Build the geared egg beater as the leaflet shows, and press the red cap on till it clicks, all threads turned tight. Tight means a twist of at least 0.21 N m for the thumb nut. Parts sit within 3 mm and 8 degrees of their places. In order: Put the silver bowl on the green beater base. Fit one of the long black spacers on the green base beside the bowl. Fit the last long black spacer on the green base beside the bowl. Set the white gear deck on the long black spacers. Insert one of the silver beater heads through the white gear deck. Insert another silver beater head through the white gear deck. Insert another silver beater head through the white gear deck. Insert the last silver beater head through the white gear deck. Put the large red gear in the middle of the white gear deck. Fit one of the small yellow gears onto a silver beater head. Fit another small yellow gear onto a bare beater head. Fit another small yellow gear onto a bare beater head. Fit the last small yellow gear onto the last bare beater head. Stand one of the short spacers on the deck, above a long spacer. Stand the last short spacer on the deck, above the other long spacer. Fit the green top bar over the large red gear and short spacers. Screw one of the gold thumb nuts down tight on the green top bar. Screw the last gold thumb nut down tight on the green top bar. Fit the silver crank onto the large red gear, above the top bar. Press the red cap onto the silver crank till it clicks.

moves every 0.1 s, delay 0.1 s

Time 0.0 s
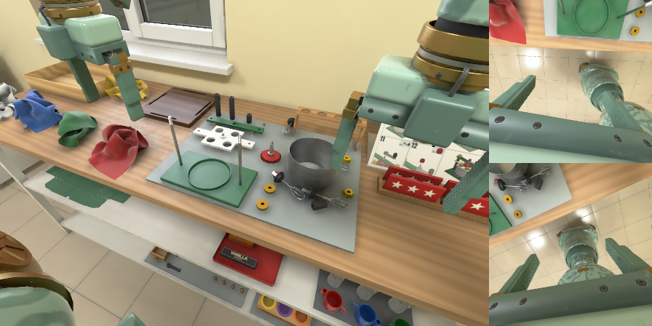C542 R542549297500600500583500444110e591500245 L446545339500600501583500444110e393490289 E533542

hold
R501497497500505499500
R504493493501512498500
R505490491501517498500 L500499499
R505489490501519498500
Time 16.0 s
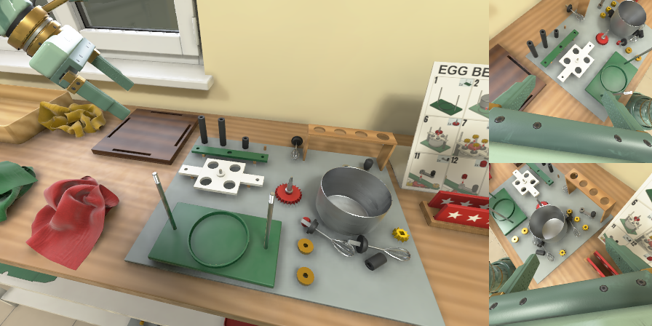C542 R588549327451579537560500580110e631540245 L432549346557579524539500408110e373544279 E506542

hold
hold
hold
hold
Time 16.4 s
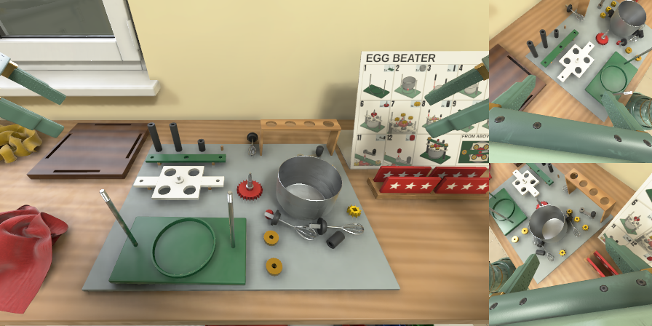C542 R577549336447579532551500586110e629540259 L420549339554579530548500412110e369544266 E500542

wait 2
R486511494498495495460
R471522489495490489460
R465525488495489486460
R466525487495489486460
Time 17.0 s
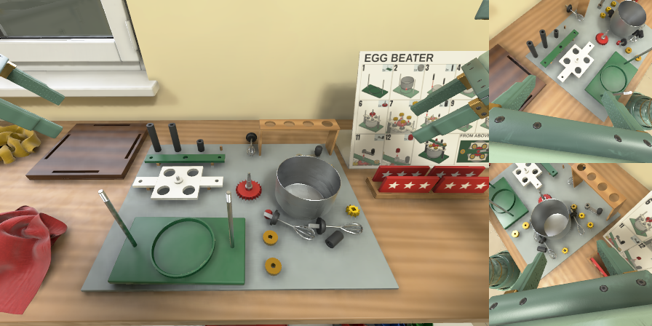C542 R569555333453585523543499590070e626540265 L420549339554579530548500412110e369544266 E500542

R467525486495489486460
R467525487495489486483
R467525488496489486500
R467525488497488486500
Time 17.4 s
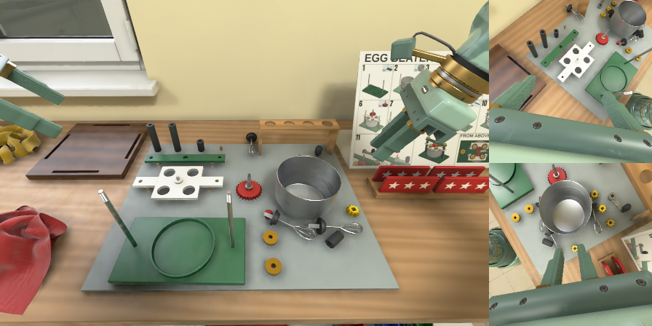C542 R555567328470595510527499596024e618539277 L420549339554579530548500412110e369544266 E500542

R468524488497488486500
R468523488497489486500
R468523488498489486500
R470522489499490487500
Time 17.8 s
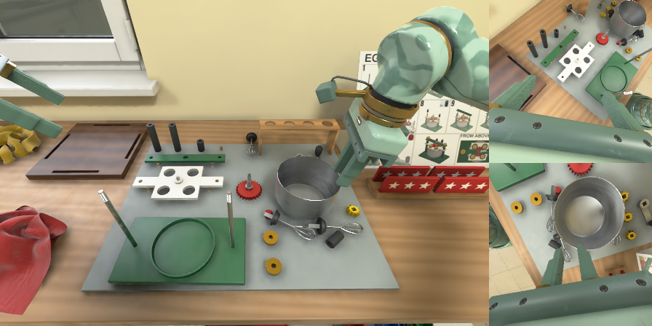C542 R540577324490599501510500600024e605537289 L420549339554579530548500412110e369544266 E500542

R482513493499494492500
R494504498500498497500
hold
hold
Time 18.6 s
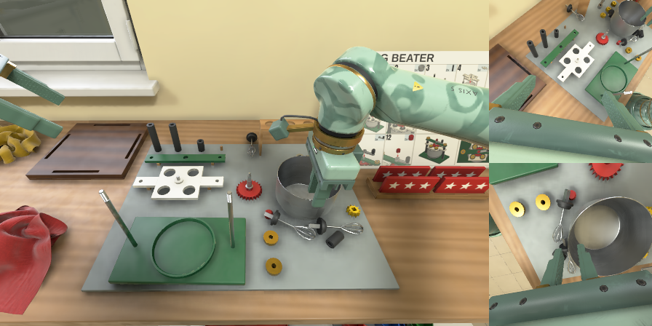C542 R533587322500600500501500600024e599541293 L420549339554579530548500412110e369544266 E500542

R500512499
R500507500
hold
R500501499
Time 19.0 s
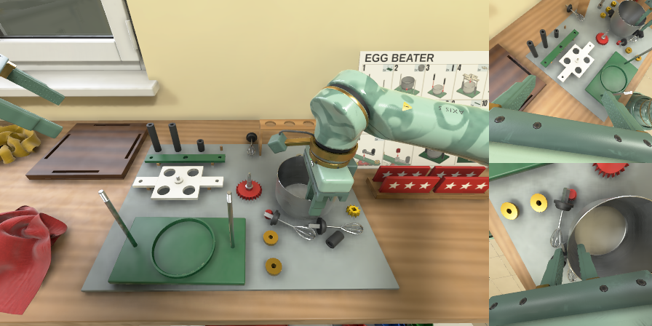C542 R534593322499600500502500600024e599543292 L420549339554579530548500412110e369544266 E500542

R500500499500500500476
hold
hold
hold
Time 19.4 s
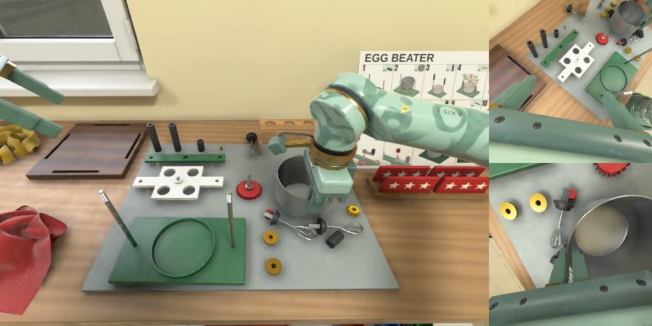C542 R534593322500600500502500600005e600543292 L420549339554579530548500412110e369544266 E500542

hold
R499500499
hold
hold
R499490499
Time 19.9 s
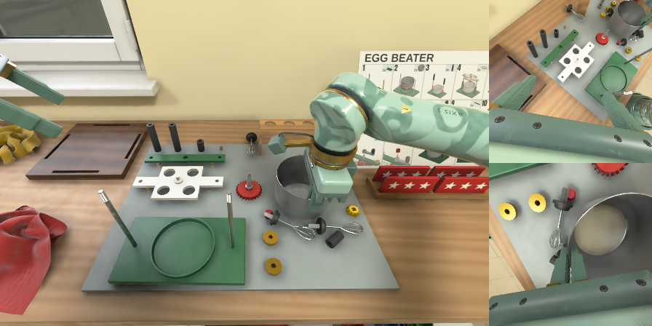C542 R534593322500600501502499600005e599543292 L420549339554579530548500412110e369544266 E500542

R498480500499498500500
R491471506500496500500
R483465511501493500500
R475462514501489500500
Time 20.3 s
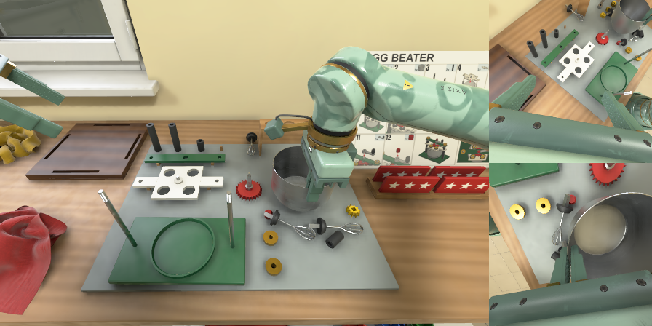C542 R530582324500600499496501600005e595536295 L420549339554579530548500412110e369544266 E500542

R468464513501487500500
R461469506501485501500
R455477497502485501500
R453485487502485500500
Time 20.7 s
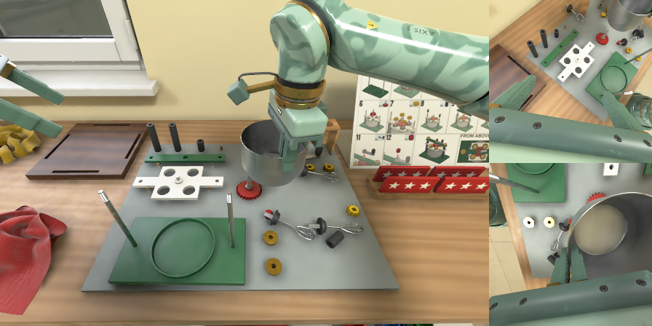C542 R513569327499600499474501597005e579526300 L420549339554579530548500412110e369544266 E500542

R452493480501486500500
R453497476501487501500
R455501473501486501500
R459506469500485501500
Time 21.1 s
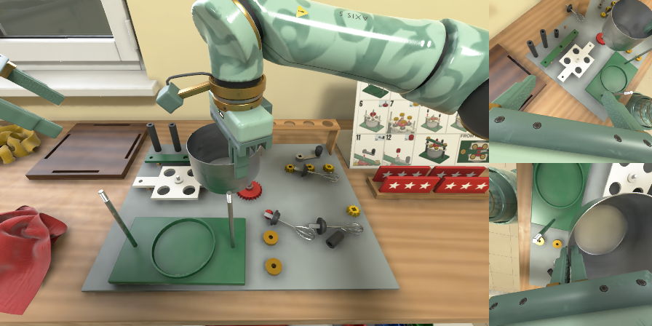C542 R493567318500600500454500589005e562524303 L420549339554579530548500412110e369544266 E500542

R465511465500485501500
R477518461501486501500
R488524460501487501500
R495527468500490501500
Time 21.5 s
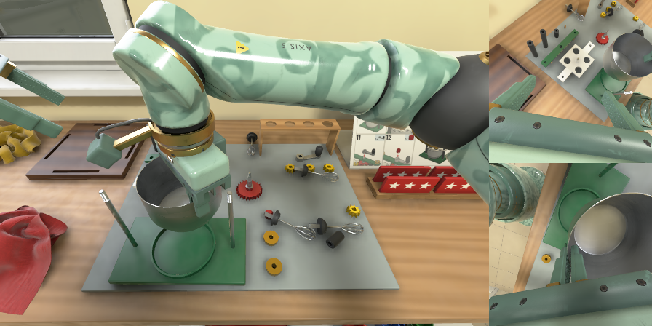C542 R481575302500600500436499577005e553529303 L420549339554579530548500412110e369544266 E500542

R499526478500494500500
R500516489500497500500
hold
hold
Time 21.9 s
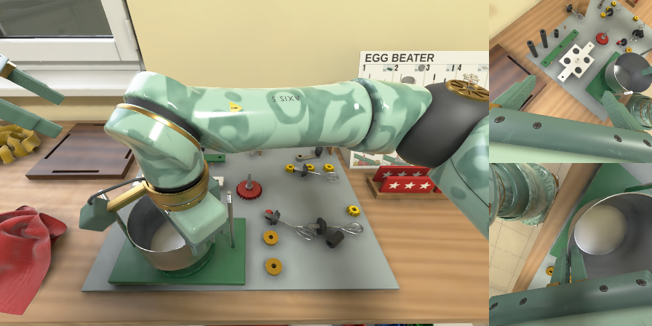C542 R481583296500600500431500573005e552534304 L420549339554579530548500412110e369544266 E500542

hold
hold
R501505500501500502500
R501511500502500502500
R501511501
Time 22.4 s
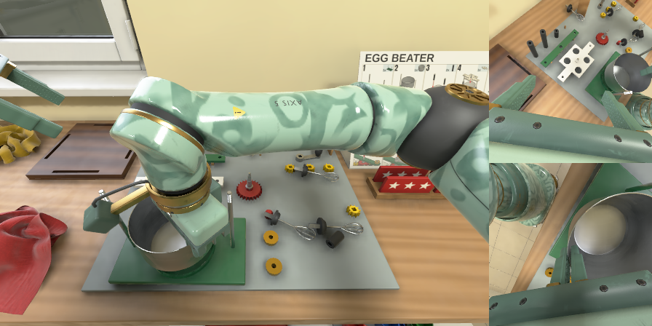C542 R481585297498600501432498573005e553536304 L420549339554579530548500412110e369544266 E500542

R501508500
R500506500
R500505500
R500503499
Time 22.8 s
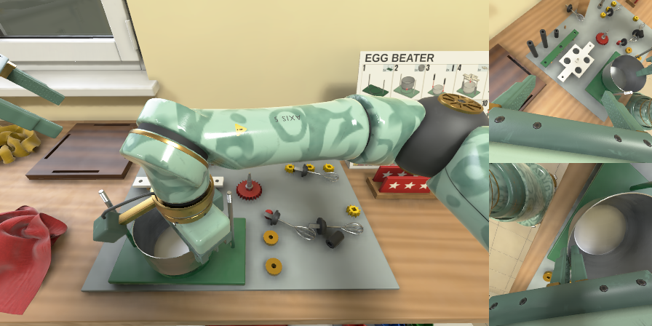C542 R481589297498600501431498573005e553538304 L420549339554579530548500412110e369544266 E500542

hold
R500499499500500501500
hold
R500500500500500500515
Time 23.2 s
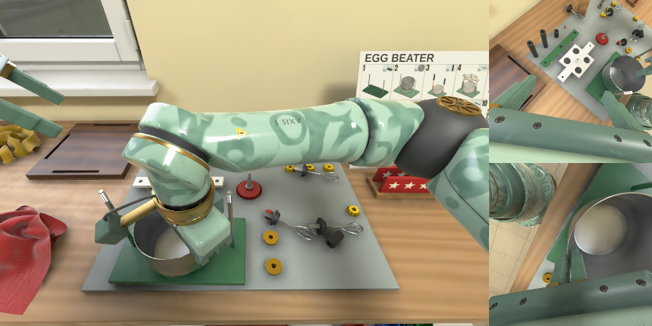C542 R481589297498600501432498573005e553539304 L420549339554579530548500412110e369544266 E500542

hold
hold
hold
hold
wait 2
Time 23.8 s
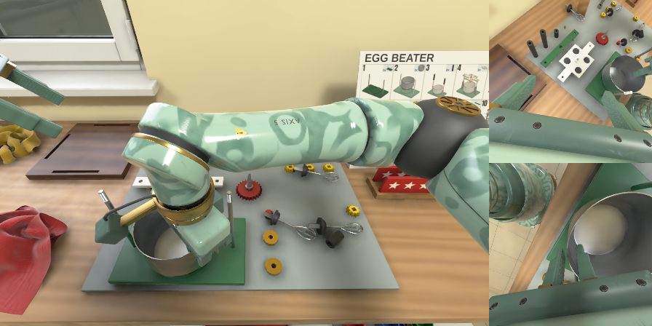C542 R481589297498600501432498573020e553539304 L420549339554579530548500412110e369544266 E500542

R501485499 L509509515500498501460
R504469498500501501500 L518518530499497502460
R513459495498506503500 L522522536498496503460
R523456491496511504500 L522522536499496503472
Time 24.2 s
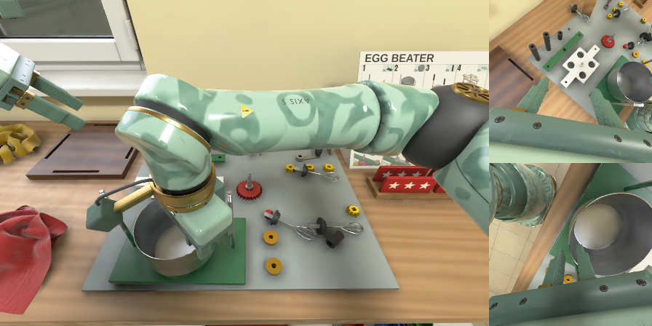C542 R483578296496600500434497576020e557533304 L426556349551581530551499414062e375546275 E500542

R528456488495514505500 L523521535499496503500
R530456488495515506500 L522522536499496503500
R533460491495516506500 L522522536499495503500
R537464496495517507500e540500493 L522522536499495503500
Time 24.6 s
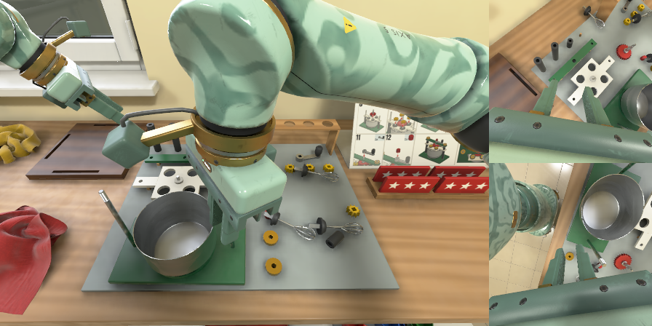C542 R496560291486599496453497588020e571528302 L436566365546584530556499417042e387549287 E500542

R542472502496517507500e547507490 L522521536499496503500
R547481509497516507500 L522521536499496503500
R549490515497516508500 L522521536500496502500
R549495519498516508500 L520520533500496502500
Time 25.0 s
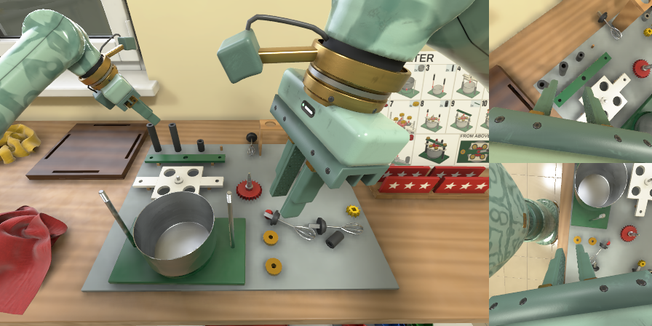C542 R515551294473596496477497597020e594533295 L445576381541586531561499420042e403550298 E500542

R549499520499515507500 L513512520500497502500
R549499521500515507500
R548499521500515507500
R548499521499515507500
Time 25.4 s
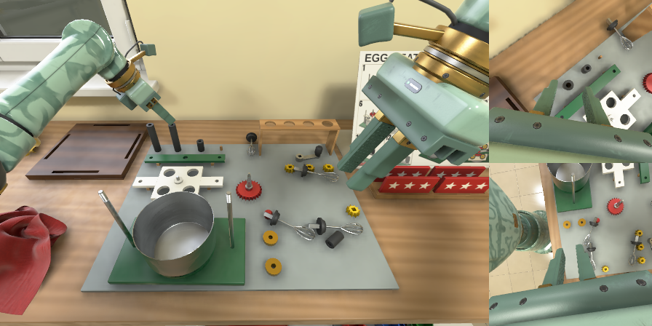C542 R537550303461592503499496600020e615539280 L448579386539587531563500422042e410549301 E500542

R549500522499515507500 L500500500
R549500523500515507500
R547499525500515507500
R545499530500515508500
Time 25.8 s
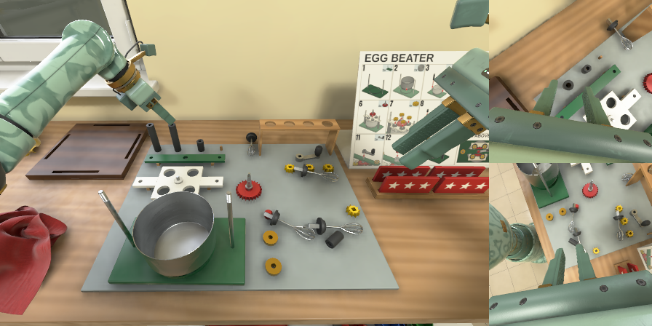C542 R558550313453587512522498597020e626542264 L448579386539586532563500422042e409549301 E500542

R540499536501516508500
R536499541502516507500
R531498546503516507500
R524499546503515506500
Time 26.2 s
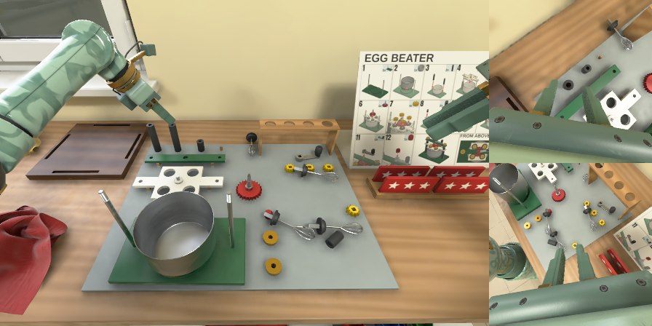C542 R575550330447581526544500590020e628544260 L448579386539586532563500422042e409550301 E500542

R513499530502509504500
R503499510501503501500
R499499501
hold
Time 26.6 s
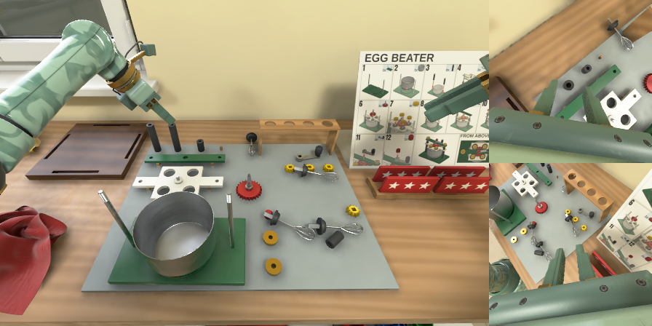C542 R579549338447579532551500586020e627545262 L448579386539586532563500422042e410550301 E500542

L500501500
L501509502
L502518503499500500500
L504519504
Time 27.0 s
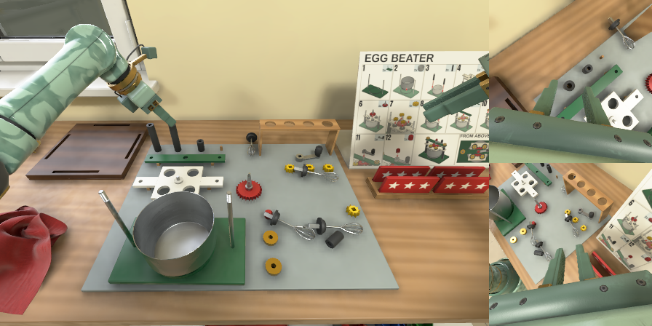C542 R578550338447579532551500586020e627545262 L448583387539587531563500422042e411551301 E500542

L506516505
L504511504
R500499499 L503506502
L501502500
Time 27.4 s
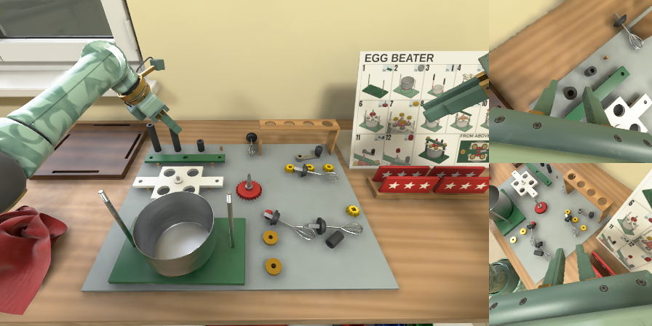C542 R578550338447579532551500586020e627545262 L450589388539587531563500422042e414553302 E500542

hold
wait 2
L500499500500500500460
L500499500500500500460
L500499499500500500460
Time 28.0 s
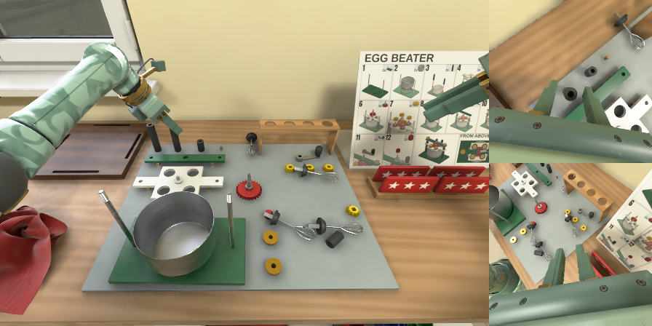C542 R578549338447579532551500586020e627545262 L450589388539587531563500422025e414553302 E500542

hold
hold
hold
L500491499
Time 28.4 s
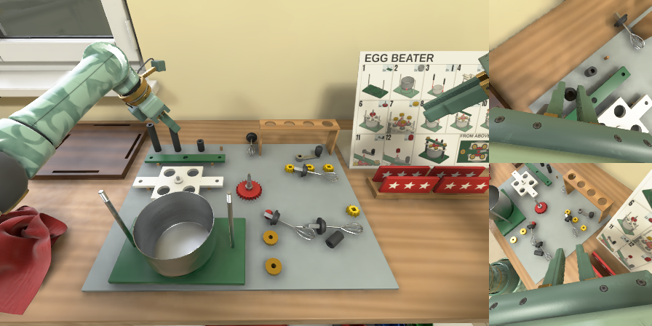C542 R578549338447579532551500586020e627545262 L450589388539587531563500422019e414553302 E500542

L501482498
L506476489500502500500
L512476478500503500500
L517477468500505500500
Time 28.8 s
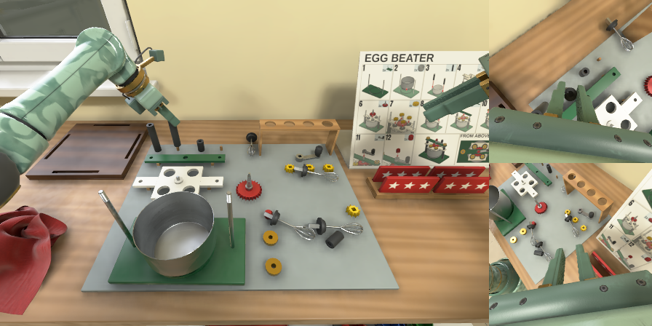C542 R578550338447579532551500586020e627545262 L453580384539587530561500421019e411551301 E500542

L521478462500506500500
L523478460500507500500e481495492
L523477460499507499500
L523477459499507499500
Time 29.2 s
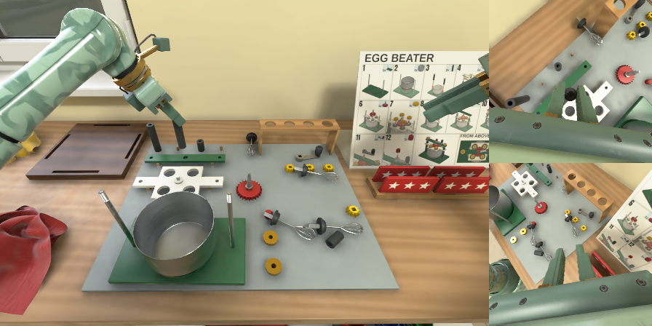C542 R578549338447579532551500586020e627545262 L463570367542587527553501416019e402549298 E500542

L523477459499507500500
L523477460499507500500
L523477460499507500500
L523477460500507500500
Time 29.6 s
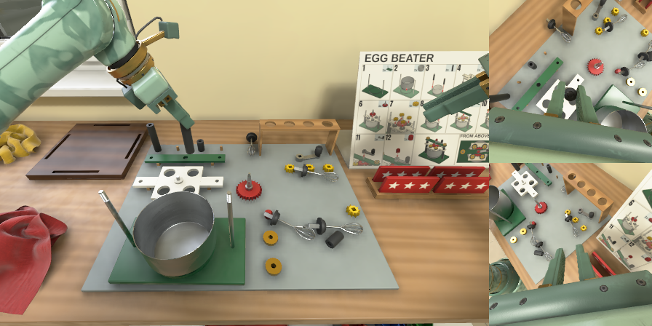C542 R578550338447579532551500586020e627545262 L472560350545587523545500411019e399544296 E500542

L523477460500507500500
L523477460499507500500
L523476460499507500500
L524476460500507500500
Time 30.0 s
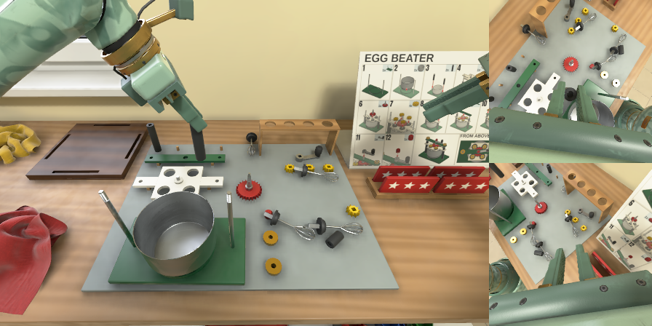C542 R578550338447579532551500586020e627545262 L482550333546587518536500407019e400537297 E500542

L524477459500506500500
L523477460499506500500
L522479461499507499500e513482504
L520487466500506499500e512489504
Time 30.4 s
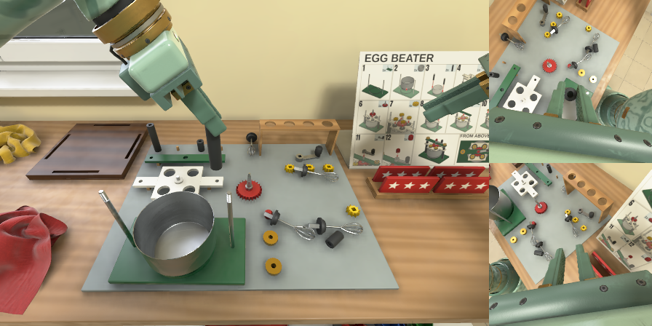C542 R578549338447579532551500586020e627545262 L492541316548587513527500404019e404528298 E500542

L515496474500504500500e509493503
L508500485499503500500
L503500494
hold
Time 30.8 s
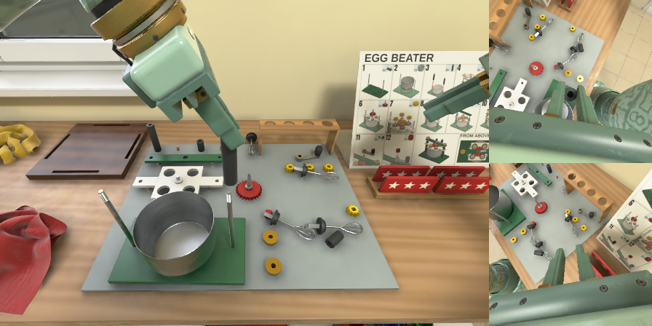C542 R578549338447579532551500586020e627545262 L496540308548587511522500403019e407526299 E500542

hold
L498505498
L496511496501500500500
L497512497
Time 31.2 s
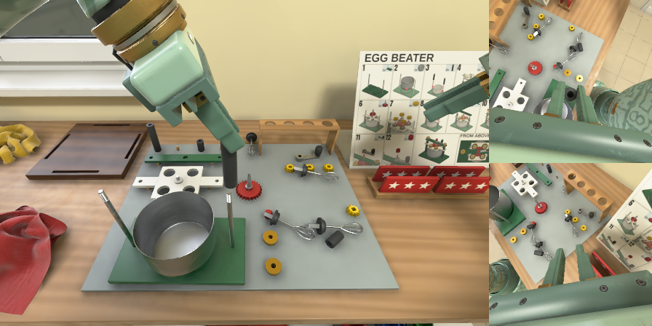C542 R578549338447579532551500586020e627545262 L495542308549587511522500403019e405528299 E500542

L499510498
L500515499
L499524499
L499532500
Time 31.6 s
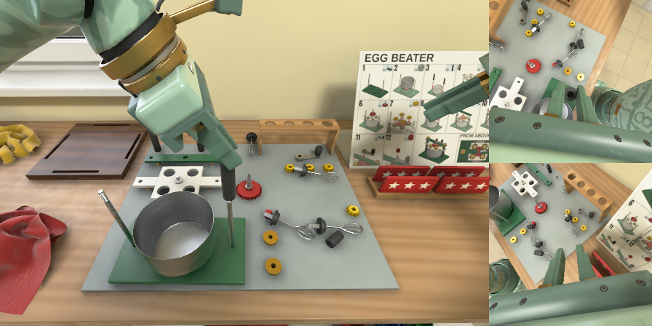C542 R578549338447579532551500586020e627545262 L495550308548587511522500403019e404533299 E500542

L500537499
L500539499e497533499
L500539499
L500539500
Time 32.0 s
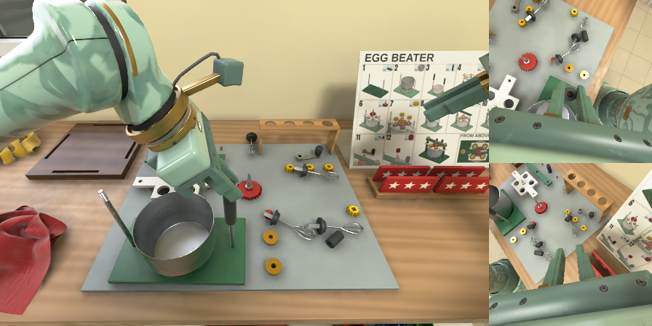C542 R578549338447579532551500586020e627544262 L495567307548587511522500403019e402546298 E500542

L500538499
L501534499500500499500
L501527499
L501518499
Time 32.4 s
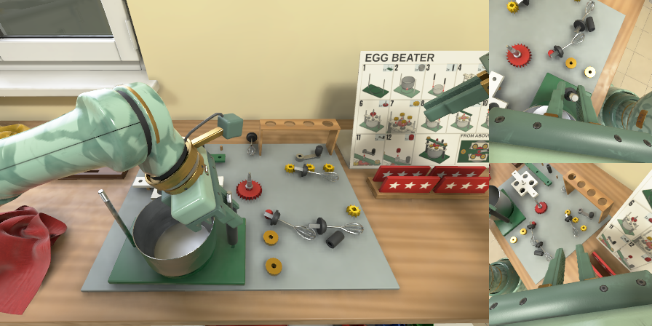C542 R578549338447579532551500586020e627544262 L495582307549586511522500403019e401558295 E500542

L501510500
hold
L501501499
hold
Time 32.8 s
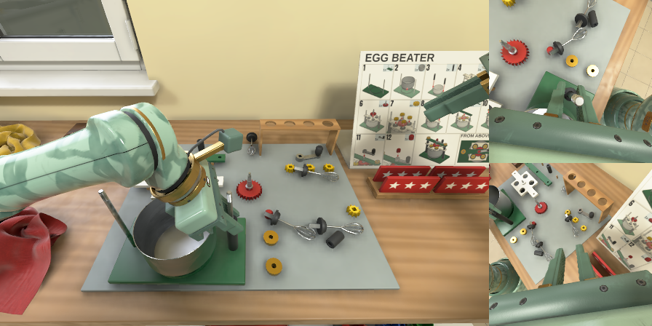C542 R578549338447579532551500586020e627545262 L495585308549586512523500403019e401560295 E500542

hold
L501500499500500500513
hold
hold
hold
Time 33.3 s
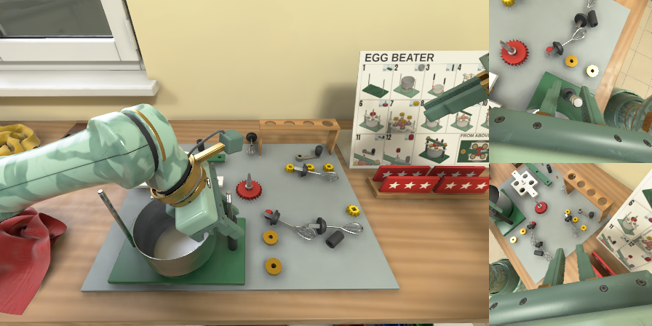C542 R578549338447579532551500586020e627544262 L495585307549586512523500403032e401560295 E500542

hold
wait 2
L499485500
L499470500e503480506
L500465499
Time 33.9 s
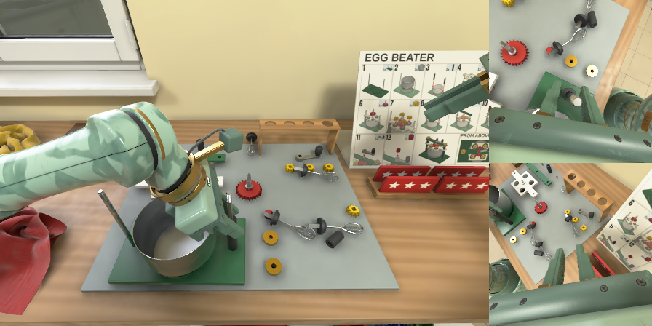C542 R578549338447579532551500586020e627544262 L495580307549586512523500403032e401555296 E500542

L500466499
L500466500
L497467503500499500510
L488473515500493499500
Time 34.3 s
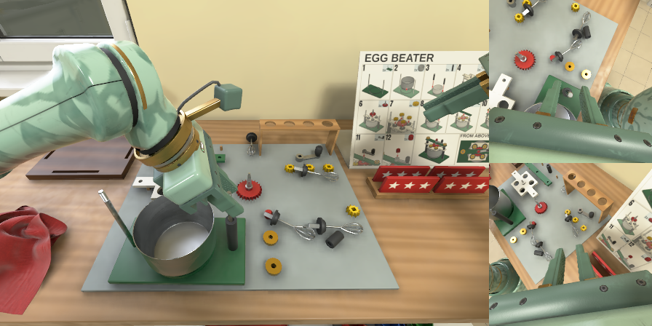C542 R578549338447579532551500586020e627545262 L495566308549586512523500403034e402544298 E500542

L477480528501488498500
L470486536501485498500
L468489539501483498500e483500489
L468490540502483498500
